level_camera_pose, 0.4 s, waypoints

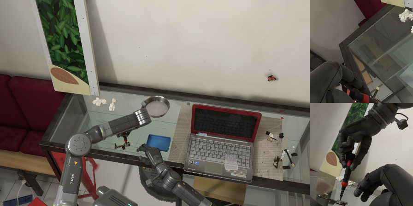R -133 1372 887, -62 57 53, -12 -74 66, 20, tips 15 29 125, 24 64 126, 6 64 125, -10 40 66, -21 39 60. L -212 1310 967, -4 100 5, 96 5 -28, 9, tips 14 -34 125, 23 -59 126, 7 -57 126, -10 -43 56, -22 -42 51. Camera 1422, -3 75 66, 100 5 0
R467843472438557553488426566020t500500500i500500500m500500500r500500500l500500500 L447828492496600505596505472009t500500500i500500500m500500500r500500500l500500500

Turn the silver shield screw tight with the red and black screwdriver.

Rm501500500r500500501l501500500 L447829492496600505596505472000t504479492i498516494m500505498
